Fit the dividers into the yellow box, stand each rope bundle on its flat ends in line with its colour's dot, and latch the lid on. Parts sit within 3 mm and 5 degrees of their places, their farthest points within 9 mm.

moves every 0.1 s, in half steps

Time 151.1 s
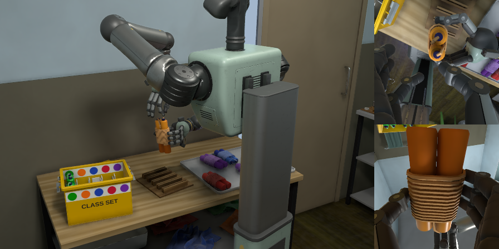C521 R472670672433500426574500433068t500453645i523543647m500540646r477537647e590630704 L472640668500600500562500578065t500512645i523434647m500429647r477473647e436544608

hold
hold
R501498496
L499498496
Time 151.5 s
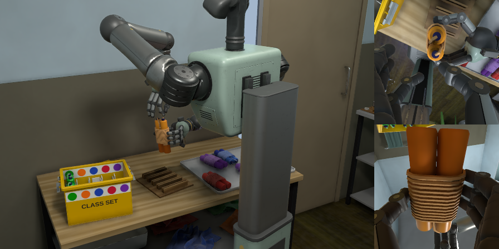C521 R472670671433500426574500433068t500453645i523543647m500540646r477537647e590630704 L472640668500600500563500578065t500512645i523434647m500429647r477473647e436544608

hold
R499498494 L497498495
L496500493
hold
hold
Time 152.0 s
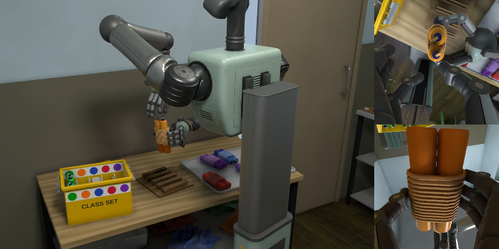C521 R472670671433500426574500433068t500453645i523543647m500540646r477537647e590630704 L472640668500600500563500578065t500512645i523434647m500429647r477473647e435544608

hold
R503496497506500499500
R507492496511502495500
R509488496517506494500
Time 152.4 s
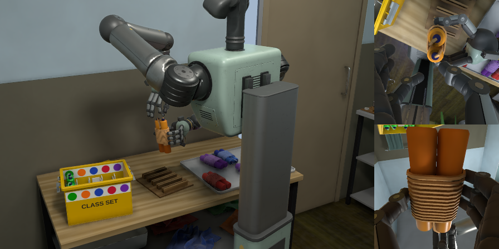C521 R472670671433503426574501433068t500453645i523543647m500540646r477537647e592629705 L472640668500600500563500578065t500512645i523434647m500429647r477473647e435544608

R511488495521508491500
R511488495519506492500
R507492496513504495500
R503496497508502498500
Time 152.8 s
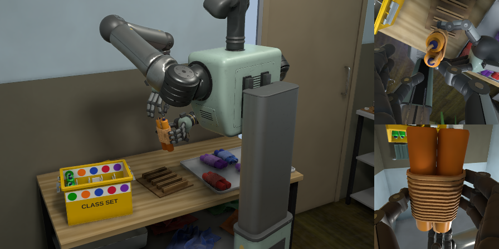C521 R475668671430517431571506429069t500453645i523543647m500540646r477537647e598624707 L472640668500600500563500578065t500512645i523434647m500429647r477473647e435544608

hold
hold
hold
R499502496497494505500
